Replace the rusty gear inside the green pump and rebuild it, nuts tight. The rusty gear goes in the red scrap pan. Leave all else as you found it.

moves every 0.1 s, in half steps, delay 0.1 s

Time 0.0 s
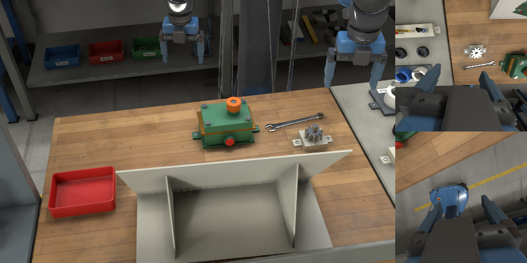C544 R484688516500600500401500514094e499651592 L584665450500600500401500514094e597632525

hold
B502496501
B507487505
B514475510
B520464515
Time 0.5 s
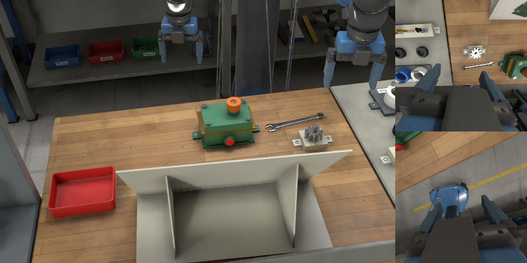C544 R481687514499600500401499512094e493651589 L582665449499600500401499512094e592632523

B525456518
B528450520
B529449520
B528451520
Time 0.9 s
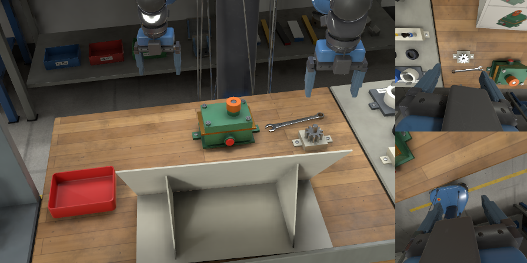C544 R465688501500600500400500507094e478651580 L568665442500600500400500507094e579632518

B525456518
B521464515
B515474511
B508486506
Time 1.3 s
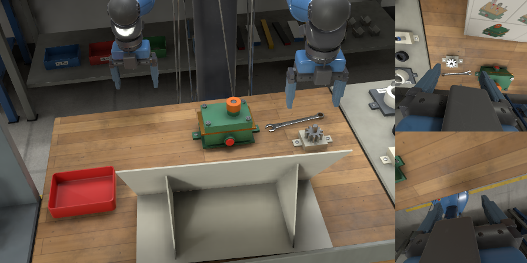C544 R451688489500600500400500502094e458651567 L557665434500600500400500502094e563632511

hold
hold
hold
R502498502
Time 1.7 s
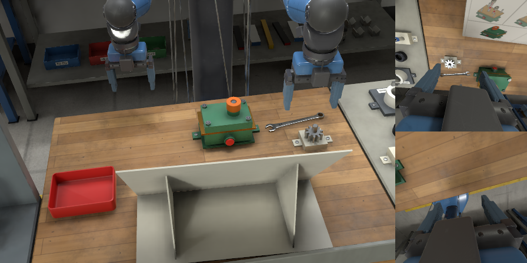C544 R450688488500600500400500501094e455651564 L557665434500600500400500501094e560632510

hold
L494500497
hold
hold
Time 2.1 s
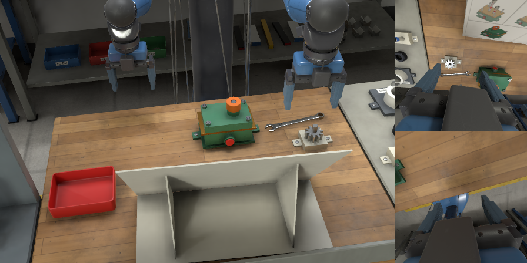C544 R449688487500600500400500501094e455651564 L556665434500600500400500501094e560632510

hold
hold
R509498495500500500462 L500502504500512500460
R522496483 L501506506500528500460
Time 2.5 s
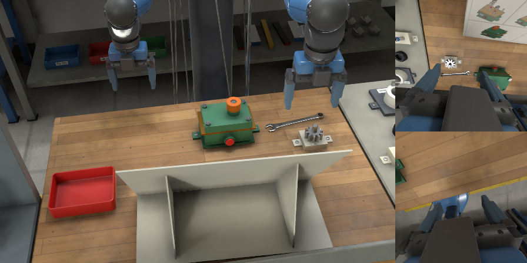C544 R450688488500600500400500502094e455651564 L557665434500600500400500503094e560632510

R541492469500498500500 L501512512500550500460
R561488456500496500500 L504518518500570500500
R579486450500496500500 L507522521500582500500
R589484449500496500500 L507522523500588500460
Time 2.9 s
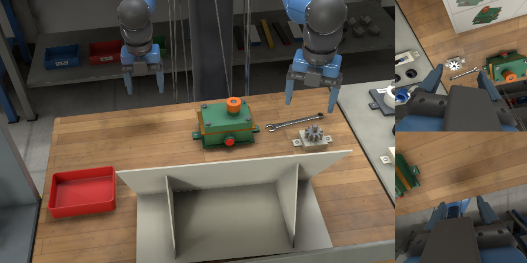C544 R463686478499600500400499499059e456650554 L558669437500600500414500552070e561635514

R595482450500494498500 L507524525500592500460
R593482455 L505522524500594500466
R581486466500496498500 L505522524500594500500
R564488476 L505522524500592500500
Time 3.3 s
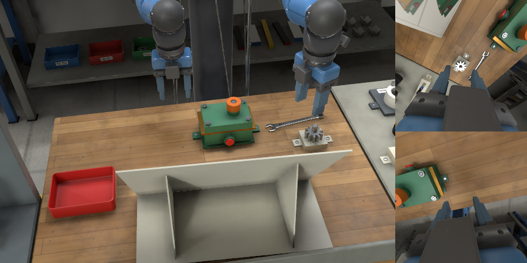C544 R483682468500600500400500496056e462647542 L559674443500600500469500595036e562639519

R543492487 L505522526500592500500
R525494493498498500500 L505522526500592500500
R527496493 L505522524500592500500
R541494491500498498500 L505522524500592500500
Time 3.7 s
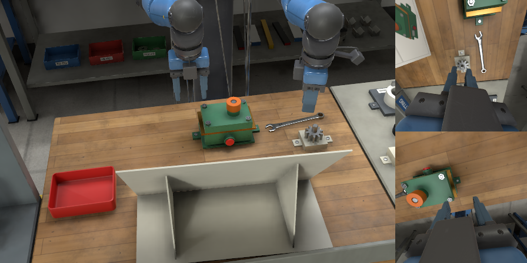C544 R490681466499600500400499495056e465646539 L560679447500600500530500595022e562641524

R565492486500496498500 L507522523500592500500
R587492484500496500500 L507522523500592500500
R591494487500496500500 L507520521500588500500
R581496490 L506520519500578500500
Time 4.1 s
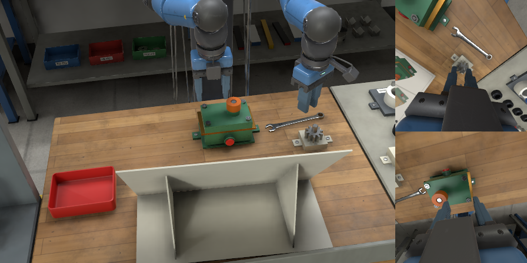C544 R508680462500600500400500492056e473642531 L562684453500600501588500547022e563644531

R560496495500498500500 L504514516500558500500
R536496498 L501508510500536500500
R514498498500498498500 L498502504498516500500
R502500500
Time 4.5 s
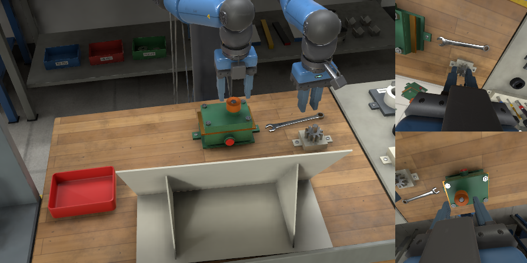C544 R517679461500600500400500490056e478639528 L562686455500600500598500518022e563645533

L498500500500500500500
hold
hold
hold
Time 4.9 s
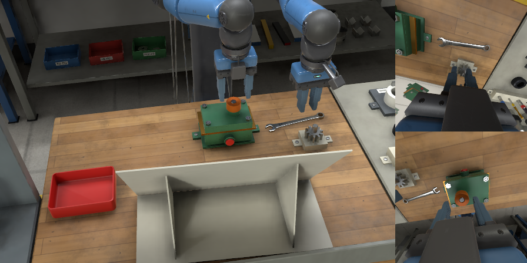C544 R517679461500600500400500490056e478639528 L562686455500600500598500517022e563645533

R498510498
R496522497500502500500
R496532498
R498534500
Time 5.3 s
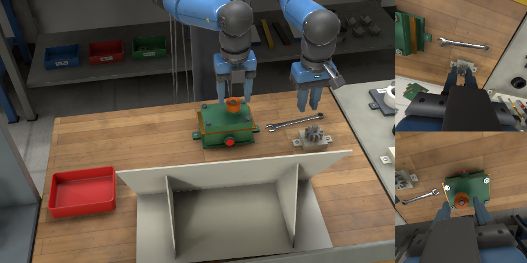C544 R516682461500600500400500491056e477640528 L562686455500600500598500518022e563645533

R500526500
R502514500
hold
R500500502
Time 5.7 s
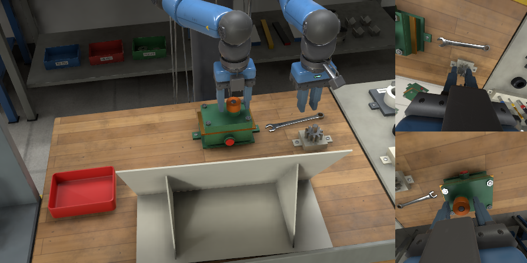C544 R516687461500600500400500491056e477640529 L562686455500600500598500518022e563645533

R500500502500500500460
R500500500500500500460
R500498500498500500460
hold
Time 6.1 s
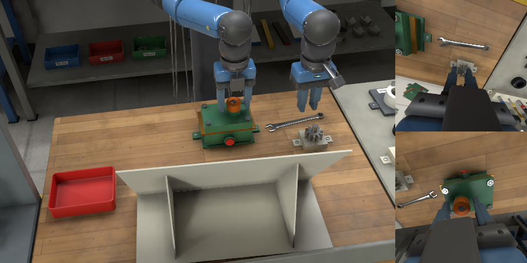C544 R516687461500600500400500491044e477640530 L562686455500600500598500518022e563645533

R500500500500500500460
R500500500500500500490
R500500500500500500490
R500500500500500500490
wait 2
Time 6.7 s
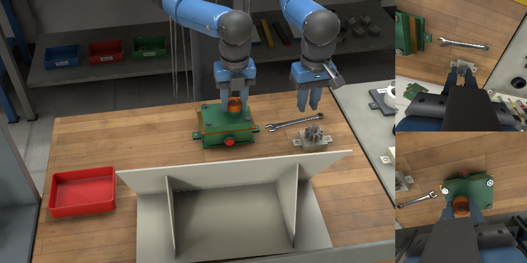C544 R516687461500600499400500491037e477640530 L562686455500600500598500518022e563645533

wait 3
R500488500
R500476500
R498464500
R496458498
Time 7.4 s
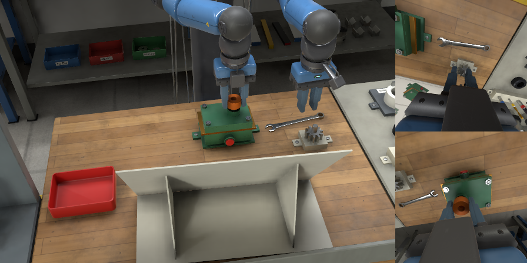C544 R516683461500600499400500491037e477640529 L562686455500600500598500518022e563645533

R483470490
R468488484 L498498502
R463498480 L490498503
R466502482 L479500507500502500500
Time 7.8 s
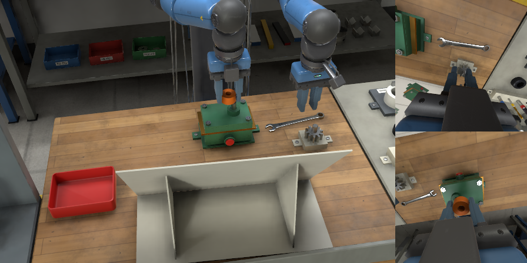C544 R511679458500600500400500491037e476639528 L562686455500600500598500518022e563645533

R474502485 L461500515500504500500
R478504488 L444500523500504500500
R466510482 L425498529500504500500
R449520474 L413498532500504500500
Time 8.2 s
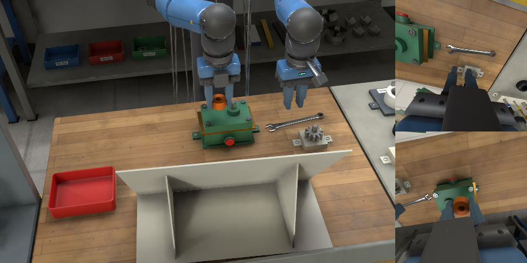C544 R504680454500600500400500491037e473639526 L550686460500600500599500515022e559647537

R431532464 L409500533500506500500
R422542457 L411500533
R425556459 L421500530502504500500
R433566462 L434500524502504500500
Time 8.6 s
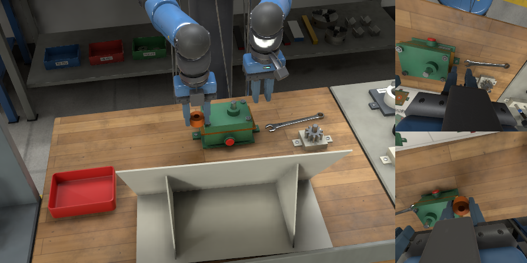C544 R490688447500600500400500491037e469639524 L532686467501600500599499512022e556647541

R444570468 L456500517500502502500
R455570475 L475500511500502502500
R470558483 L491500505
R485542490
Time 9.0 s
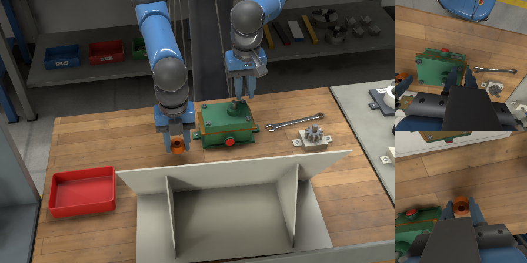C544 R477705440500600500400500491037e464637518 L524686470500600500600499510022e553647542

R494530497
R498518500
R500508500
hold
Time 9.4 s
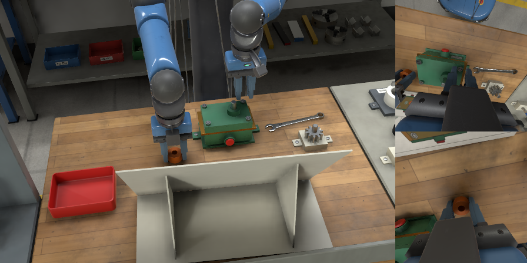C544 R476710440500600499400500491037e464636517 L524686470500600500600500510022e553647542

hold
hold
hold
L498506500
L496514498498500500500
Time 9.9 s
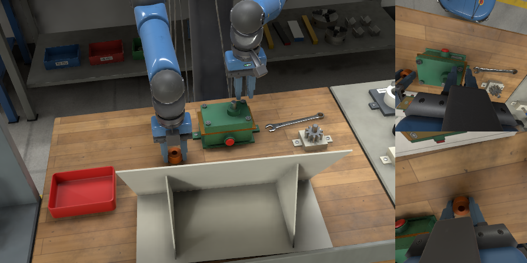C544 R477710440500600499400500491037e464636517 L524687470500600500600500510022e553647542

L496518498
L498518500
L500514500
L500510500
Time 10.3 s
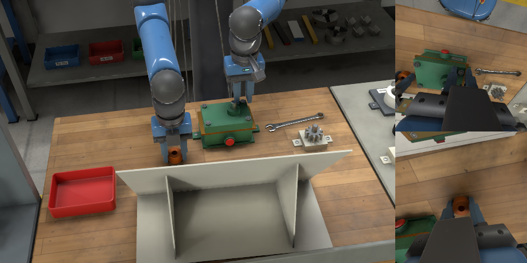C544 R477710440500600499400500491037e464636517 L523691470500600500600500510022e553648543

hold
hold
R500500500500500500519 L500498500500500500478
hold
hold
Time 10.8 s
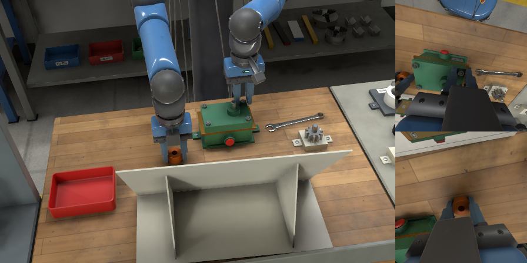C544 R477710440500600499400500491037e464636517 L523691470500600500600500510022e553648543

hold
L500500500
hold
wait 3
R502488500 L500500500500452500500
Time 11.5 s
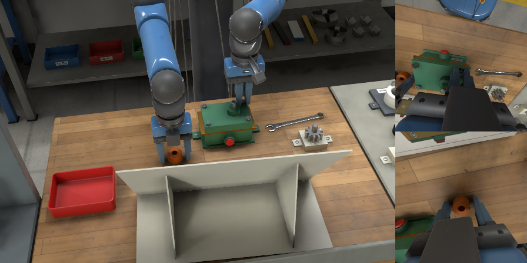C544 R477710440500600499400500491056e464636517 L523691470500600500600500510012e553648543

R500476500 L500500500500404500500
R500462502 L500500500500388500500
R498454502500506500466 L500500500500388500500
R497462504502528500500 L500500500500388500500
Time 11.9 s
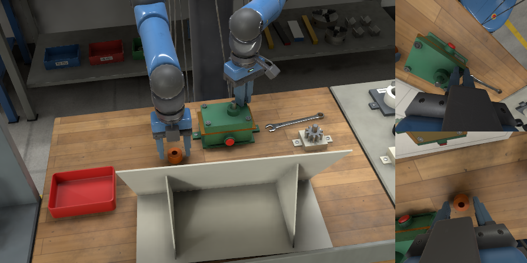C544 R477703440500600499400500492056e463637519 L523691470500600500571500570012e553648542

R495476507502552500500 L500500500500386500500
R493482507500572500500 L500500500500386500500
R489480509500586500500 L500500500500388500500
R487478512500592500500 L500500502500388500500
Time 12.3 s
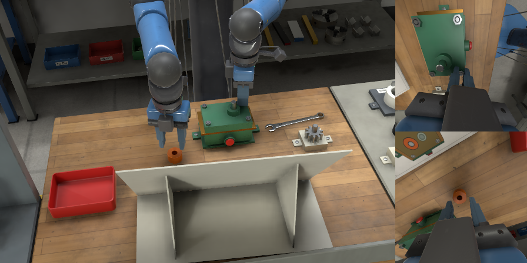C544 R475698441500600500406500535026e463638521 L523691470500600500493500600012e553648542

R489478511500594500500 L500500502500388500500
R489478509500594500500 L500500502500386500500
R489478509500592500500 L500500502500386500500
R489478511500592500500 L500500502500388500500
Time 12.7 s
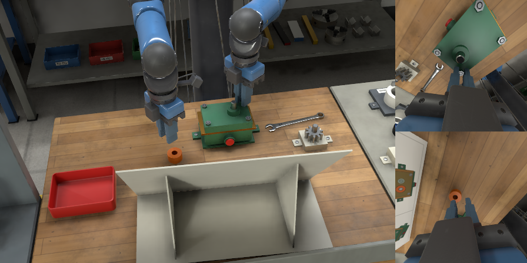C544 R473694443500600500445500583022e462639522 L523691470500600500426500568012e553648542

R489478511500592500500 L500500502500388500500
R491478511500588500500 L500500502500386500500
R491480509500580500500 L500500502500386500500
R493486507500560500500 L500500502500388502500
